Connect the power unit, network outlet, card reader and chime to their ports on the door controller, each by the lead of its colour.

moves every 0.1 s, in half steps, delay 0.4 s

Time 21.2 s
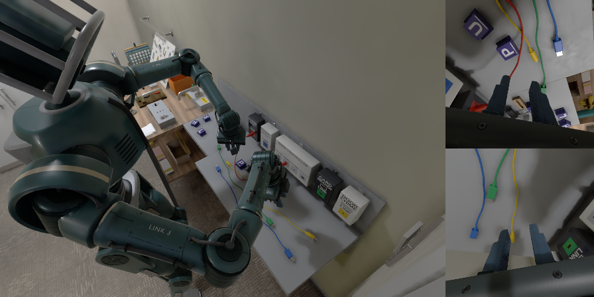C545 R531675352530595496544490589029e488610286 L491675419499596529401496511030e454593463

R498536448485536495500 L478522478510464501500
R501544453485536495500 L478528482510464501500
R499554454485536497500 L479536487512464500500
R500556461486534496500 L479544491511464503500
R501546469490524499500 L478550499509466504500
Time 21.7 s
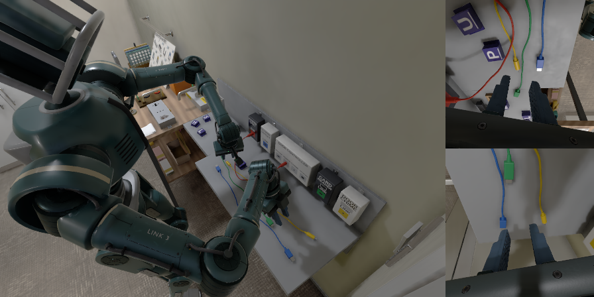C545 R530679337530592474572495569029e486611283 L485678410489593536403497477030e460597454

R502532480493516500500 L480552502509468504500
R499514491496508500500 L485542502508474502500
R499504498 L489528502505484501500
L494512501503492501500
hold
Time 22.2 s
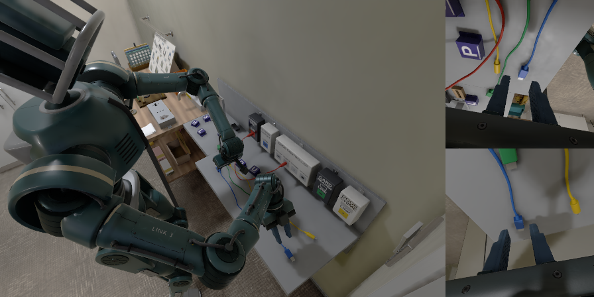C545 R531692327522587456589500545029e485619289 L479690408473588539417499444030e461608446

L500500500
hold
R502502499 L500502500500502500500
R506510490 L498504504498506501500
R508520482502500499500 L493508511498512501500
R510530473 L485516522500520500500
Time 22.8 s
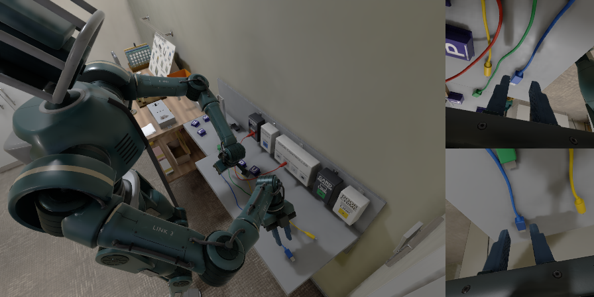C545 R530693326522587455590501544029e485619289 L477694408469587539422500437030e461611445

R513536471 L481524527500528500500
R512534477499500498500e498506504 L480528525500526500500
R506526487 L482530522500518500500
R502512496 L488526516500510500500
L492522509
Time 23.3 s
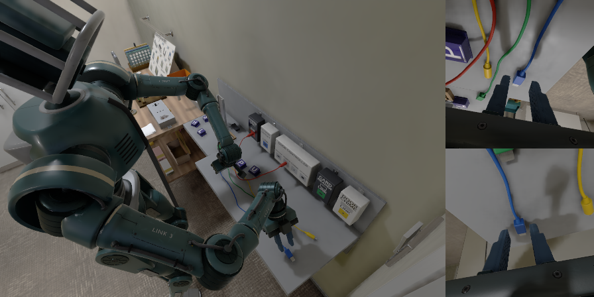C545 R532698322522587456590500544029e484621288 L475696411473587542415500447030e460611447

L498512504
hold
hold
R500500500500500500471 L500500500500500500471
hold
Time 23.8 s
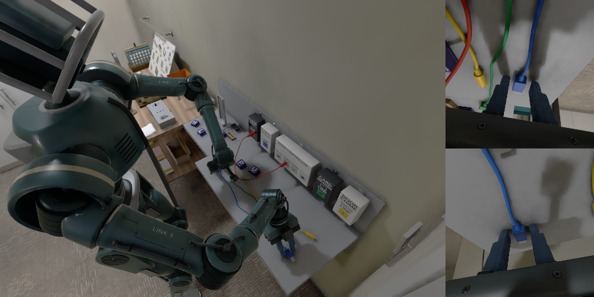C545 R534702320523587455590500544029e483622289 L472703416478587545410500457030e458613449

hold
hold
hold
hold
hold
hold
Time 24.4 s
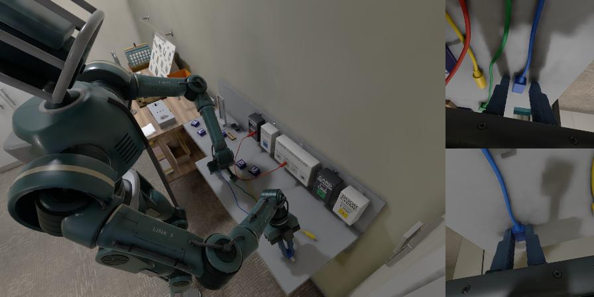C545 R534702320523587455590500544016e483622289 L472703416479587545410500457030e458613449

R500498500 L500498500
R500486500 L500486500
R500470500501498502500 L502470499
R494452506506490503500 L501452495494510497500
R488442511513480506500 L501440490485520495500
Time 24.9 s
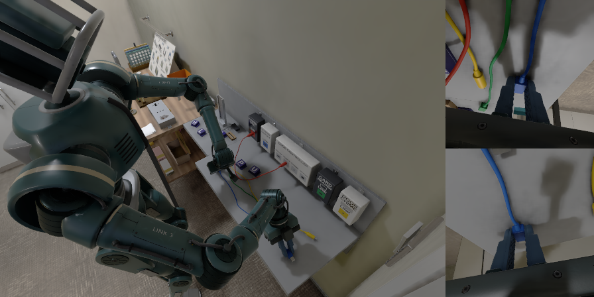C545 R534702320523587455590500544016e483622289 L472703416479587545410500457016e458613449

R486440515518474511500 L499440487483526494500
R485444518517470513500 L499444487481528495500
R486452524513468511500 L506452490484530496500
R490458531510466510500e502472480 L512458493485532497500
R496464537507464508500 L519466496490532499500
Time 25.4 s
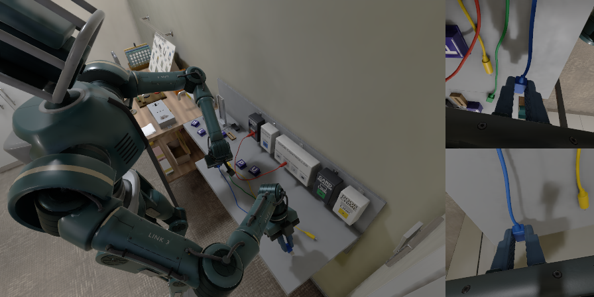C545 R532692322524590463585499553016e483617282 L472692415485590540406500466016e458607454

R500470539506462506500 L525470499493530500500
R503476545502462503500 L531474501496530500500
R504478546501462502500 L532478503497530499500
R506482550500462500500 L535482505500530500500
R508484551500462500500 L536486507502530499500
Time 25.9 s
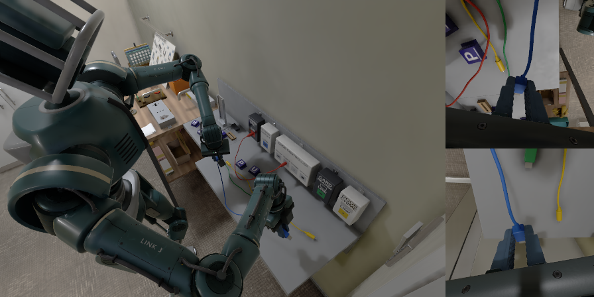C545 R529679330525595482561500579016e484610275 L476680413499595530400500497016e455597462

R508486551499462498500 L539486507502530499500
R508486551501464497500e512488525 L539486507502528499500
R511486551500462496500 L540486509503528498500
R512486553500462496500 L540488509503530498500
R514490552500462496500 L541490511503532498500e504480495
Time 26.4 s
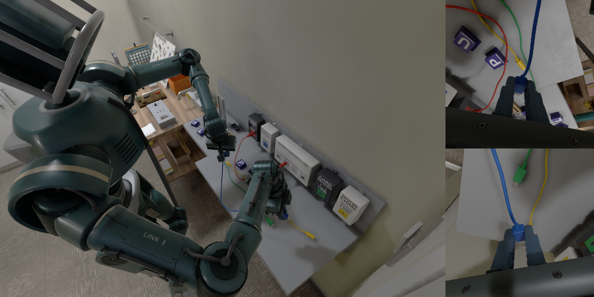C545 R531675342528595490533500594016e486608279 L484676414507596529403500522016e455593462

R517492553500464493500 L544492512505532497500
R518494552500462493500 L546494512507532496500
R523494551501464490500e506492527 L547496514509532495500
R526500552502464487500 L551502517509534492500
R530504552505464485500 L555504519510534490500
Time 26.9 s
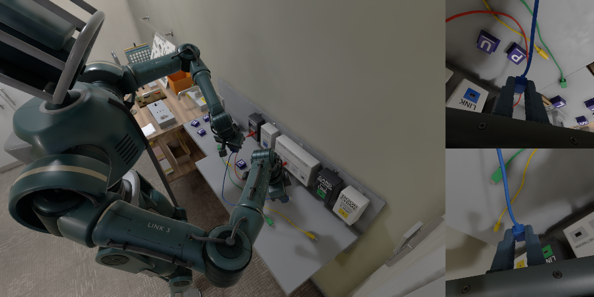C545 R534671357534594502495500600016e489606287 L496672417517594529414500551016e456587462

R532510551505466485500 L557510523509534488500
R535516549505468485500 L556516521509534488500
R534534543505472488500 L550536522508528491500
R528550532505478493500 L541550518505522493500
R521548520502486496500 L528548512502514496500
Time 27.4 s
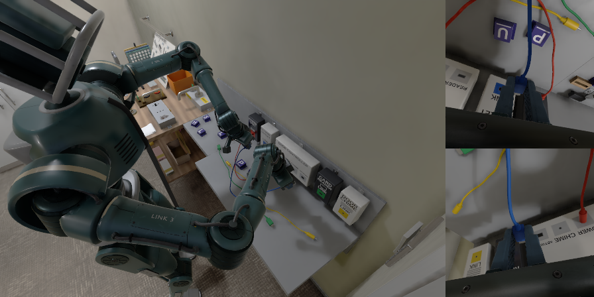C545 R541672371542589517463500593016e490606294 L510673421533590529434501575016e456586461

R512536509 L515536505501508497500
R505518504502498499500 L505518501
hold
R500500500500500500500
hold
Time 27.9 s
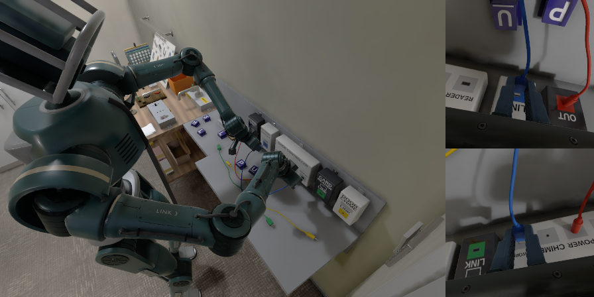C545 R548681379543586526448500585016e489612301 L519683425543587526448500585016e457591460

R502500499 L501500502
R509500499498500501500 L505498509499498503500
R517498502 L510498513
R520498507498500501500 L515498514
R519500510 L518498515
R519500512 L521500516502500499500
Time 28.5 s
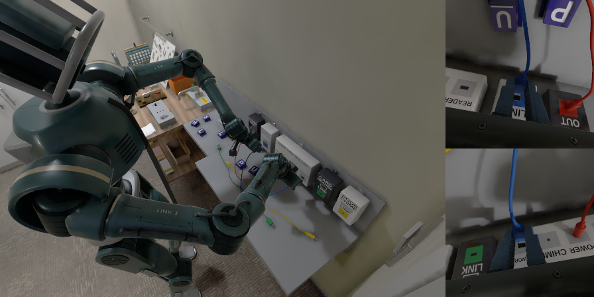C545 R548683379543586527447500585016e489613302 L520684425543586526448501586016e457593460

R519500512501500497500 L523500519503498498500
R520500511 L523500524
R519500512502500496500 L521500525505498497500
R514498508 L517500522
Re501492506
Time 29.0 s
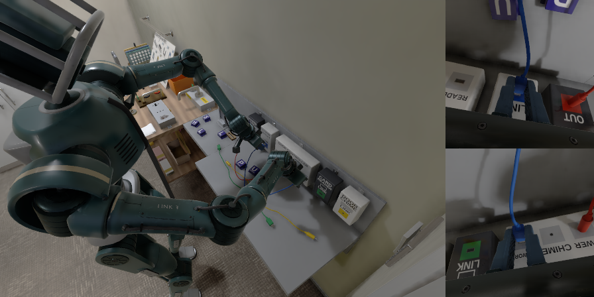C545 R553683381542587526447501585016e489613308 L523684429542587526448500585016e457593459

hold
R514498508502500496500 L517500522
R511498507 L516500521502496496500
R506500503501500497500 L509500511502498499500
R500500500498500501514 L501502502500500500514
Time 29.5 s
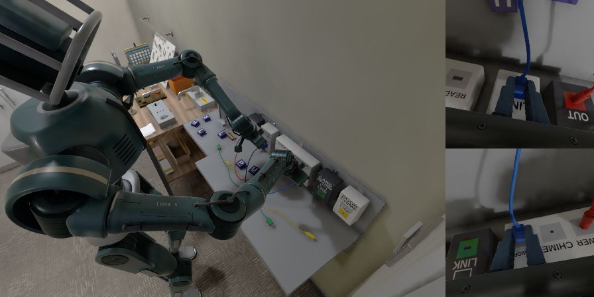C545 R554683382543587526447501585016e488613310 L525684430542587526448499585016e457593459

L500502500500500500500
R500502500
hold
R498498497 L497496499
R494488497500502500500 L491486496
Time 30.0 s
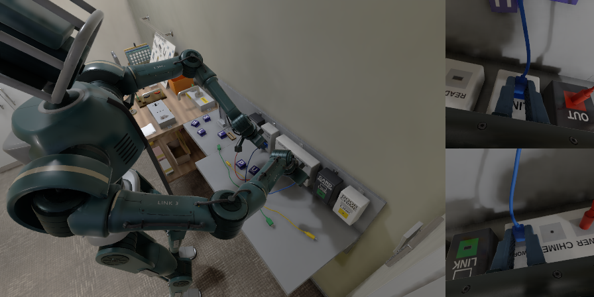C545 R555682382542587525447501585019e489612310 L525684430542587526448499585017e457593459

R486476492500504500500 L484474493500498500500
R476464486499510503500 L472462488498492504500
R467460480499516505500 L459460489495486507500
R465472479496524509500 L449472500493478511500
R463488480492532514500 L442490508490472515500
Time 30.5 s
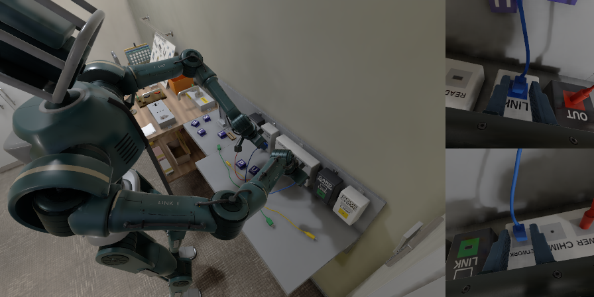C545 R554682381542587525447501585030e489612309 L524683429542587526448499585030e457592459

R463498484494534517500 L442500511486468515500
R464502486494534517500e502494511 L440502512486466515500
R465504483496536516500e501492506 L436502514486464512500
R463502484497536515500 L436502514489464509500
R462500483498536513500 L437500515495462503500
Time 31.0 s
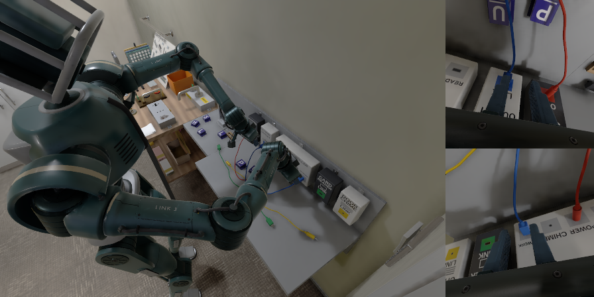C545 R546674376541590515463501593030e490608303 L513675428531591527435499576030e454587464

R463500484500538507500 L436500516500462500500e480494521
R465500483500538504500 L437502518506462499500
R465502483500538500500 L440504521510462497500
R465502483500538496500 L443512521514464496500
R465502483499538494500 L449520523514464496500
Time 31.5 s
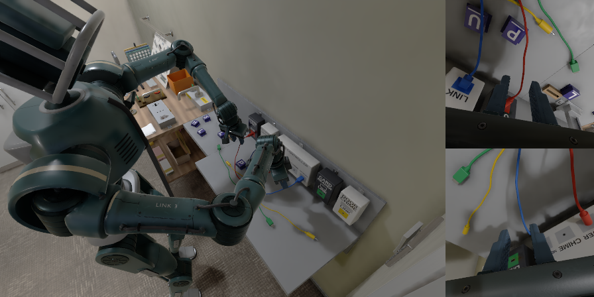C545 R536675372530595500495501600030e491607304 L496676432514596524414500551030e447588472

R469502483498538492500 L457534522515464498500
R471506482495538491500 L464548525515464498500
R476514482495538491500 L469558527515466498500
R478520482495536491500e496514514 L477562527514468501500
R483524482492536491500e496512516 L484550521510476501500
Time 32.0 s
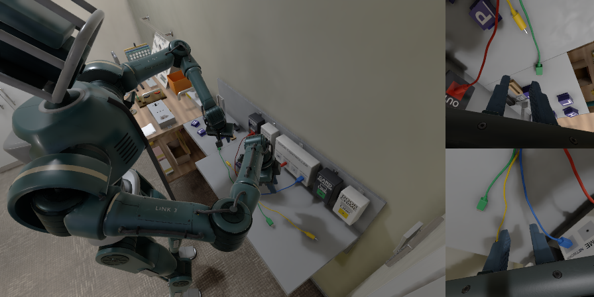C545 R526675367530595489533501594030e490609302 L480679438506592538401500516030e445590474

R486530480493538492500 L489534513507484500500
R491536480493538492500 L496516505
R492540479493536492500 L498504501500498500500
R494546478492536493500
R496546481493534495500
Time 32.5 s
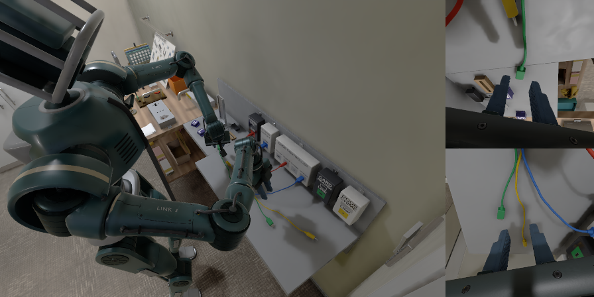C545 R520679363532591475561501579030e489612304 L473692444494587548401499490030e447599471

R498536485494528497500
R498524489496520498500
R499512494
hold
hold
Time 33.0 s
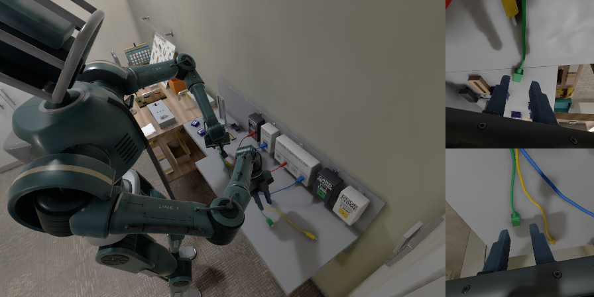C545 R519691357525587458585501552030e485621311 L473694445493587549401499486030e447600470

hold
R507510492 L500510512
R511520482 L500522523
R513532471 L497532532
R513536471501498497500e499506487 L497536532502500499500
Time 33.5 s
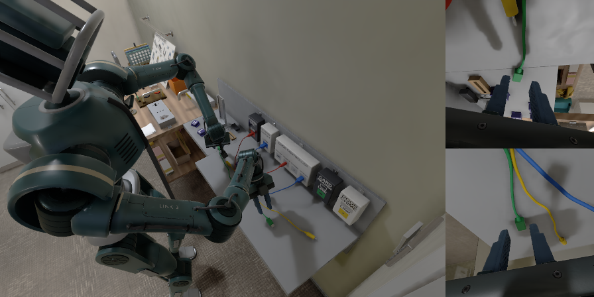C545 R518693356523586455588501547030e484622312 L473694445493587549401499487030e447600470

R510534478 L498534524e487526505
R506526487 L497526515e485524506
R501514495 L500514507e490514503
hold
hold
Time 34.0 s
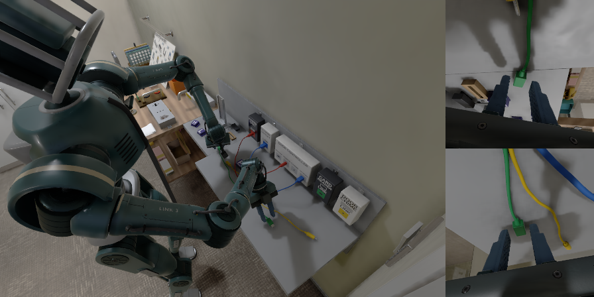C545 R522701350524586456588499548030e484624309 L472702452493586550401500487030e444604472

R501500502500500500470 L499500498500500500470
hold
L500500500
hold
hold
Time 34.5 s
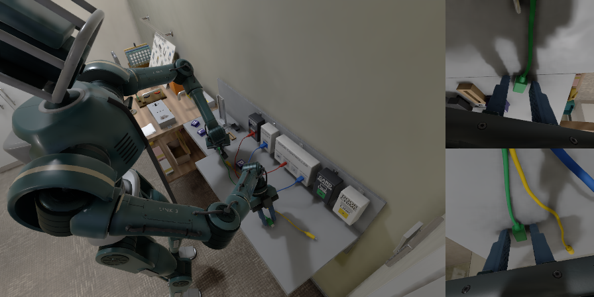C545 R522702349524586456588500548030e483625309 L472703452493586550401500486030e443606472

hold
R500498500 L500498500
R500486500 L500486500
R499470498500498500500 L501470497
R500452496500488500500 L503452489500506500500
R499440494501476502500 L507440480500512500500
R500436493498468501500 L509436472500518500500
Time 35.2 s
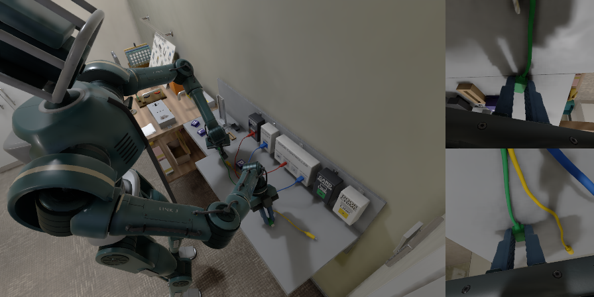C545 R522702349524586456588500548016e483624310 L472703452493586550401500486016e443606472

R499442494498464501500 L510442466500520500500
R503450494500462500500 L517450462500522500500
R510454494500462500500e512460461 L525454460500524500500
R518462499500462500500 L536460458501528502500
R523468503500462500500 L544468456501530502500
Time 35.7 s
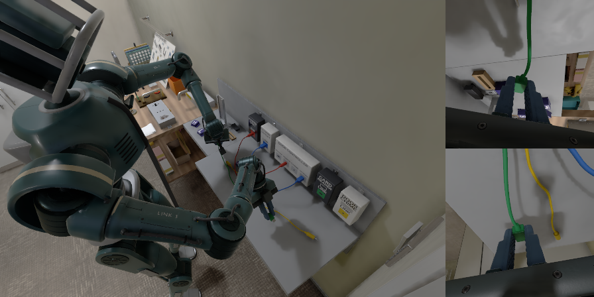C545 R522688348532586461577500563016e487617299 L474689448498587550400500497016e443598474

R530474504500462500500 L554474453500532500500
R535478505500464500500 L561478449499532498500
R539480507500462500500 L564482447499534498500
R540482509500462500500 L564484447500536500500
R540484509500462500500 L567484448500536500500
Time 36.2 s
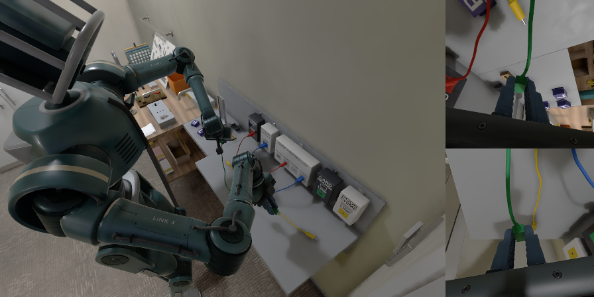C545 R525677348544586475550500586016e489608290 L482678437510586549402499521016e450593468

R539484507500462500500e502476483 L567484448500536500500e525484460
R540486509500462500500 L565486449500534500500e525484463
R541488511500462500500 L563488452499532498500
R540494514500462500500 L561492458499530498500
R541494515502462499500 L560496463500528500500
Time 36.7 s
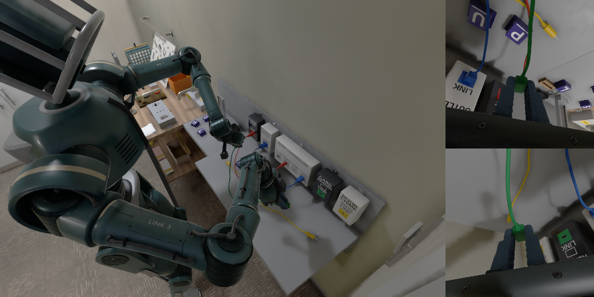C545 R535673349549586489521500598016e489604286 L498674424524587544412500548016e457591460

R542500517502462499500 L556502470500526500500
R545506518500462500500 L554506473500522500500
R545512522500462500500 L554512478499520498500
R545518525499464498500 L553518483499520498500
R541536523499468498500 L546536492500516500500
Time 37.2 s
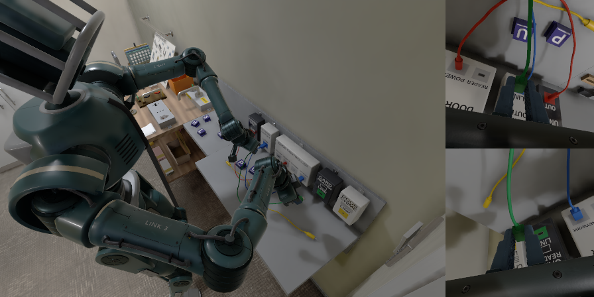C545 R547670353550586509483500599016e489601283 L516671411536587535431500573016e463589450

R534550519499474498500e503524542 L538552499500512500500
R523550512500484500500 L525550504500508500500
R514534508500492500500 L513536506
R505518504500496500500 L504518502500502500500
hold
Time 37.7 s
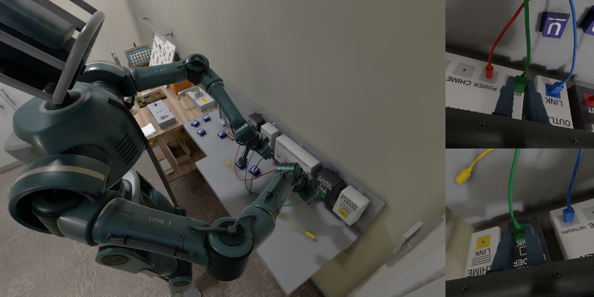C545 R557675359545586523455500589016e490603289 L528676406541587528444500583016e465593444

R499502498 L500500500
hold
hold
hold
R508498502 L506498506499500498500
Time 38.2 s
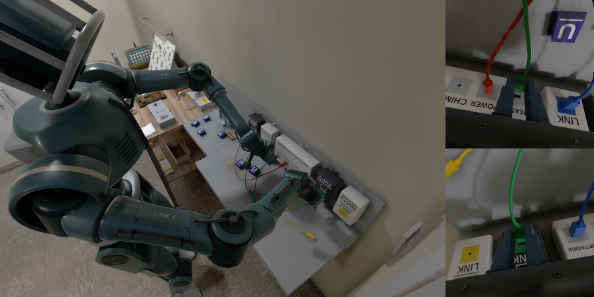C545 R561683361543586526447500585016e490608295 L532684407542587526448500585016e465598442

R515498503499502498500 L510496510
R517498506 L514496513
R517500509 L515498510502502499500
R518498511502500499500 L517500513
R517496513 L520498519501500497500
R520496514502498496500 L522498522502498496500
